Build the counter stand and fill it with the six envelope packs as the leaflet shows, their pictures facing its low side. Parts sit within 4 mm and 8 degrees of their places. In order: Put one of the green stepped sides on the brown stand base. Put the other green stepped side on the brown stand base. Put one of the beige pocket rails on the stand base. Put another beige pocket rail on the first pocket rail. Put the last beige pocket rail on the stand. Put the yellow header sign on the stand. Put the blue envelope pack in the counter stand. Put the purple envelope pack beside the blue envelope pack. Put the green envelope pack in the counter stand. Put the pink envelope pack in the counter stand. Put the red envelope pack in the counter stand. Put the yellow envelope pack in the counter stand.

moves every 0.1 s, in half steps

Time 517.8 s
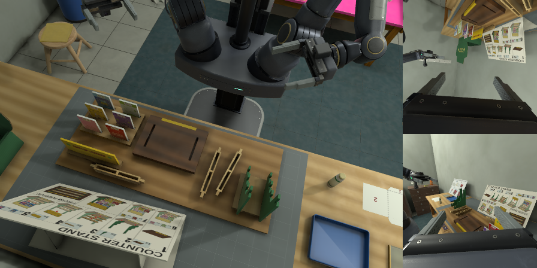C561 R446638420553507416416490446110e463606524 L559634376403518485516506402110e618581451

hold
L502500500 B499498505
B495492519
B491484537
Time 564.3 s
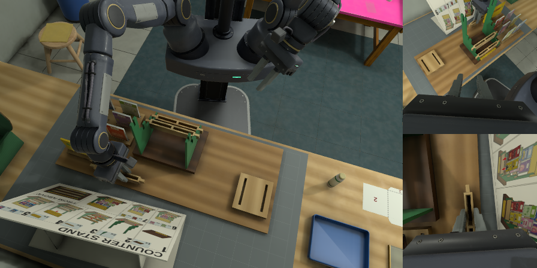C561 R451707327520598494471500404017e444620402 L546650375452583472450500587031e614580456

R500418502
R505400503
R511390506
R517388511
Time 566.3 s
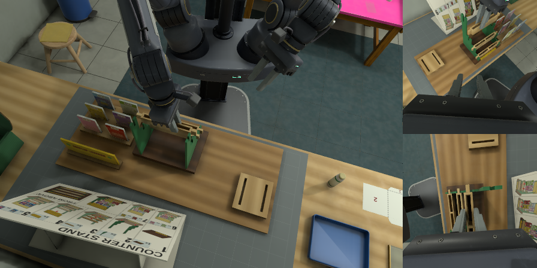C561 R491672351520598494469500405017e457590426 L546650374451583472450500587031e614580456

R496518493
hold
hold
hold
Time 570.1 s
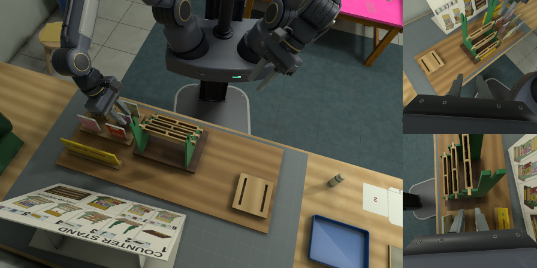C561 R449681362541590487469501405024e441591439 L546650374451583472450500587031e614580456

R403522457496500489500
R406518452496500491500e449564452
R408518450496500491500
R415516455496500493500
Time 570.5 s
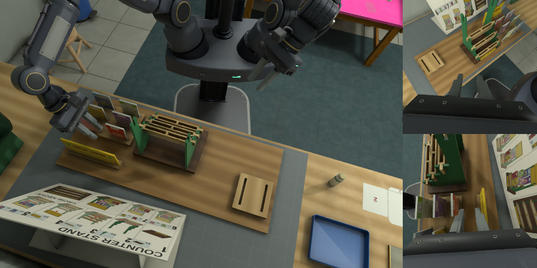C561 R428685351548587485470500405024e431605429 L546650375451583472450500587031e614580456

R427514462
R447512472498500498500
R466508485
R482504494500502500500
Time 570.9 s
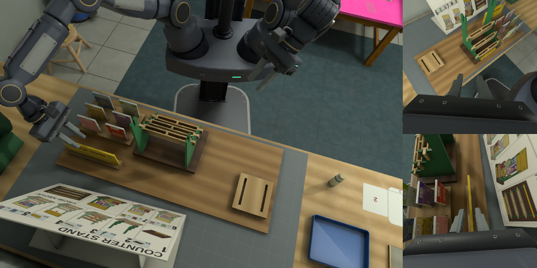C561 R418688346549586484470500405024e426616421 L546650375452583472450500587031e614580456

hold
hold
hold
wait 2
R504496499
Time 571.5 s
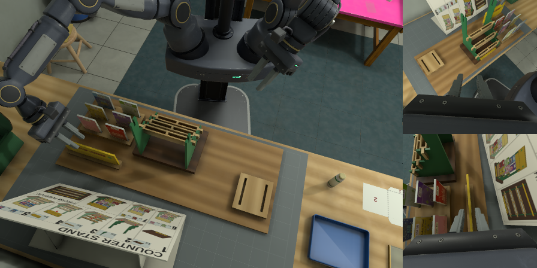C561 R417688346549586484469500405024e426617421 L546650375452583472450500587031e614580456

hold
hold
hold
R506510501
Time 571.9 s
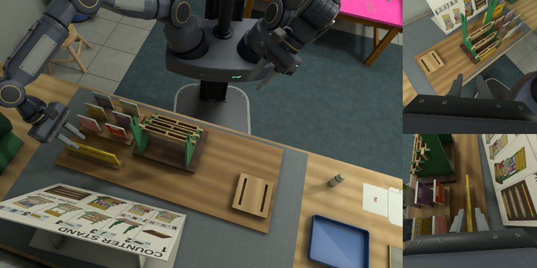C561 R418688346549586484469500405024e426617421 L546650375452583472450500587031e614580456

R514524499
R520534498
R523536495
R522532495
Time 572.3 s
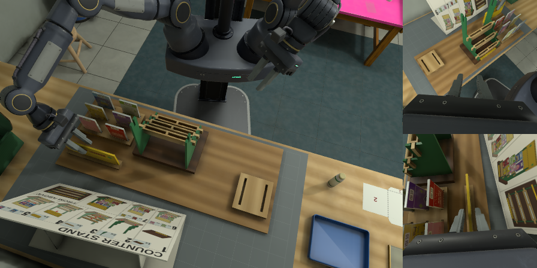C561 R422695344549586484469501405024e426618420 L546650375452583472450500587031e614580456

R518528496
R514520497
R510512498
hold
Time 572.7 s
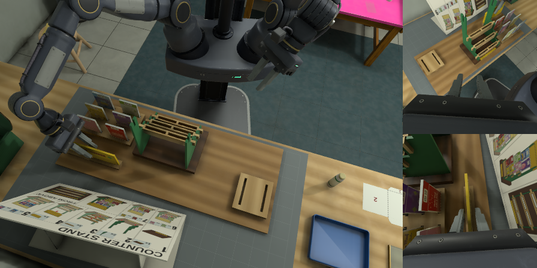C561 R424699343549586484469500405024e426619418 L546650375452583472450500587031e614580456

hold
R500498502500500500476
hold
R502498502
R502498502
hold
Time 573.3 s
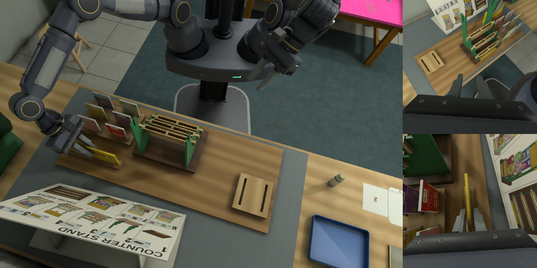C561 R424700343549586484469501405010e426619418 L546650375452583472450500587031e614580456

hold
hold
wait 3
R502476502
R502450502
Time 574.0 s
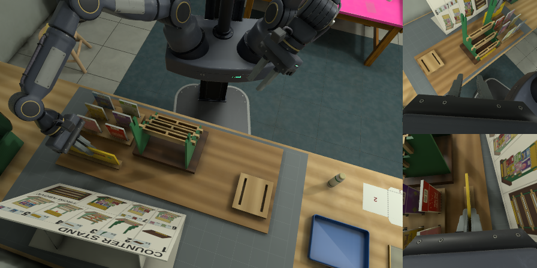C561 R424698343549586485469501405005e427619419 L546650375452583472450500587031e614580456

R513422501
R527406502
R545402501
R561406497
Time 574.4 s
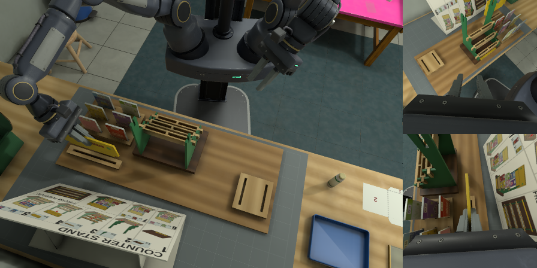C561 R429680343549586484469500405005e431609422 L546650375452583472450500587031e614580456

R572408493
R574412493
R576418490
R580418489e528476506
